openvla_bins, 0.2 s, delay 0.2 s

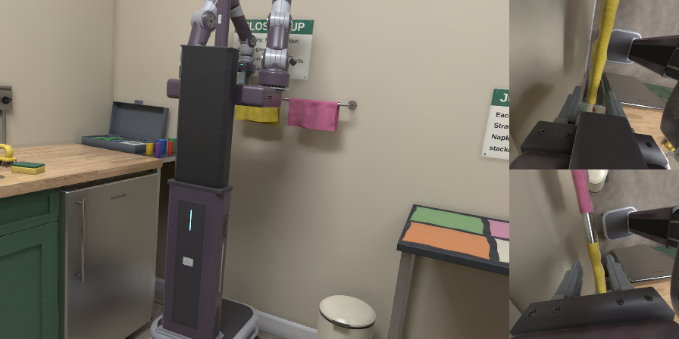R 95 -385 1982, -9 98 18, -42 12 -90, 45. L -53 -406 2047, -9 98 17, -43 12 -90, 47. Base. Camera 1270, 9 -98 -18

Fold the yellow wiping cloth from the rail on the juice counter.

127 137 129 128 128 128 122 127 137 130 128 128 128 119 128 128 128
